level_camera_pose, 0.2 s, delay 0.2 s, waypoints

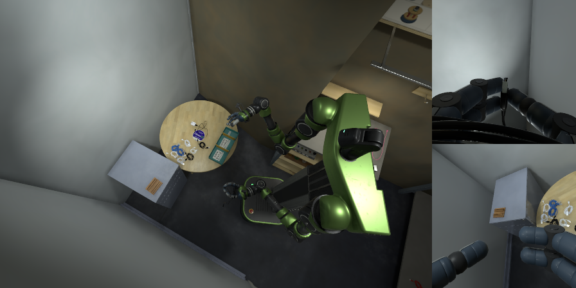R 85 1188 601, -81 57 -13, 24 53 81, 30, tips 0 -24 129, 12 23 131, -12 23 131. L 74 1382 226, -97 -9 23, -22 -14 -97, 1, tips 0 11 144, 12 -7 146, -12 -8 146. Base. Camera 1984, 1 93 36, 100 -1 0
R521797400419557487524553581030t500500500i500500500m500500500 L518845306403491523478486403001t500500500i500500500m500500500 B500500500

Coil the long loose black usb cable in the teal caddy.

R521797400419557488524552582029t500500501m500499499 L518847303401496486511415449000t500486493i500511495m500512494
